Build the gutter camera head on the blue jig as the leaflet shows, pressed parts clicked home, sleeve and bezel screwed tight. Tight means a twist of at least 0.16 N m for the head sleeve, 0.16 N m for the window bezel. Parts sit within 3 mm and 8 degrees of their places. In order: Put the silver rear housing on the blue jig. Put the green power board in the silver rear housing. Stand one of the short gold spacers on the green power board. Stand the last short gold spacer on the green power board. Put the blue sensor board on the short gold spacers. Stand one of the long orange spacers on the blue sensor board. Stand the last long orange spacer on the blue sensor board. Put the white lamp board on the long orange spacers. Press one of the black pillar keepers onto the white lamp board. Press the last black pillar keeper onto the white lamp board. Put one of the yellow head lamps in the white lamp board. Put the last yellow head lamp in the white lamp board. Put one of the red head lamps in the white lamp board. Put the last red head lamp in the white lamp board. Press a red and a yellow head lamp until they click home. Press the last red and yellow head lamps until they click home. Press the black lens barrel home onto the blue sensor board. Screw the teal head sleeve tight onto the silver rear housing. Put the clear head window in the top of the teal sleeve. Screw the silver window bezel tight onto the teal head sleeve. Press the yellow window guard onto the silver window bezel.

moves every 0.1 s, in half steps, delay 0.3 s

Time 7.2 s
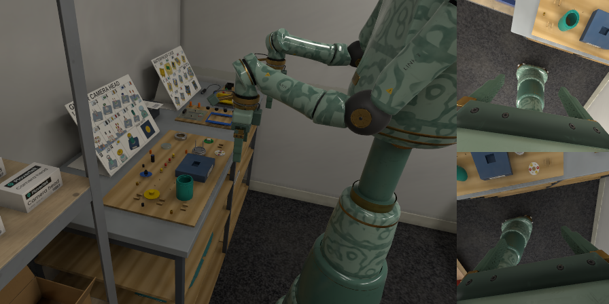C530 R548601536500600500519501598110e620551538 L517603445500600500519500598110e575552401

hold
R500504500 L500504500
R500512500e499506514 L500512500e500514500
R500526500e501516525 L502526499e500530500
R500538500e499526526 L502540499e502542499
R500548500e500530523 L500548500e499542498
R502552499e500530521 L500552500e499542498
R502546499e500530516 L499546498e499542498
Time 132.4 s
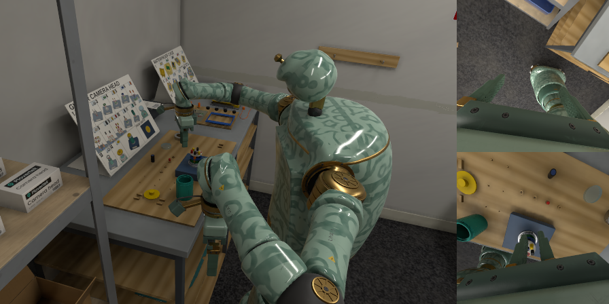C530 R468647523500600500467500595022e518610572 L503638382500600500499500600110e536593319

R487546510
R497526502
R500510500
hold
hold
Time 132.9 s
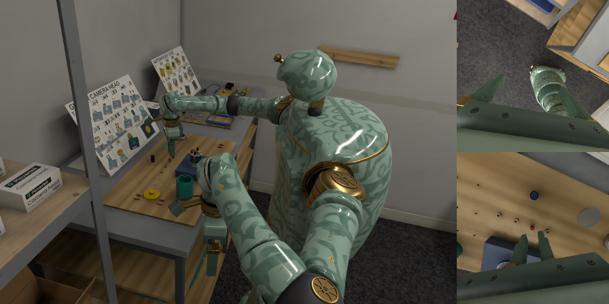C530 R456664532501600500467500595022e517620569 L502638382500600500499500600110e536593319

hold
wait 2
R500508500
R500516500
R500522500
R500522500
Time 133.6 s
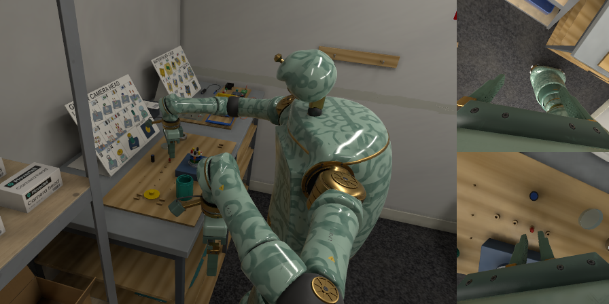C530 R456665532500600500468500595022e518621569 L503638382500600500499500600110e536593319

R502514499
hold
hold
R500500500500500500479
hold
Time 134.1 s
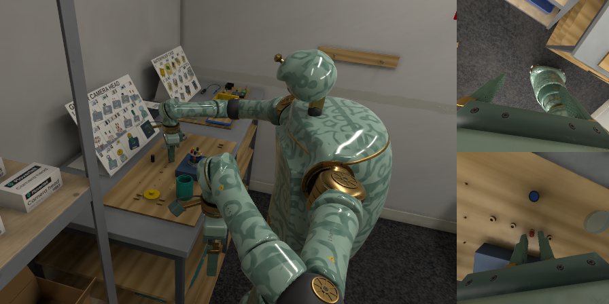C530 R456670532500600500467500595022e518623568 L503638382500600500499500600110e536593319

hold
hold
hold
hold
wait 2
R502488499
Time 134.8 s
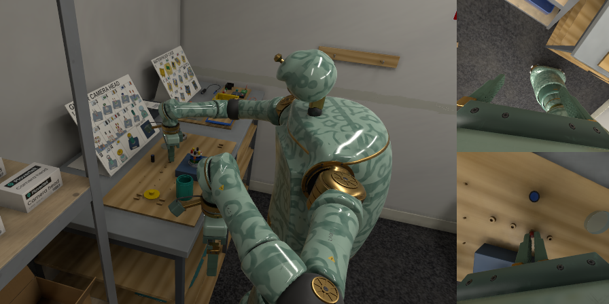C530 R455670532500600500467500595008e518624568 L503638382500600500499500600110e536593319

R502472499
R503450501
R508432498
R521420492
R539418487
R561430481
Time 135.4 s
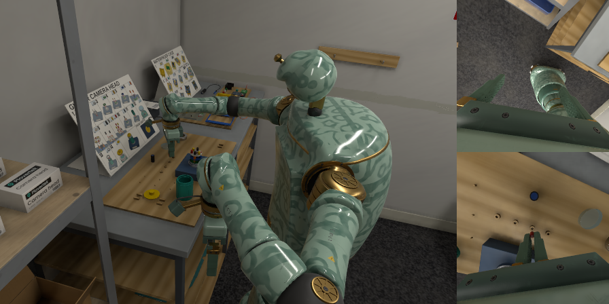C530 R456663532500600500467500595008e517621569 L502638382500600500499500600110e536593319

R578448476
R587466471
R590478469e533484525
R585494472e530494520
R574508476
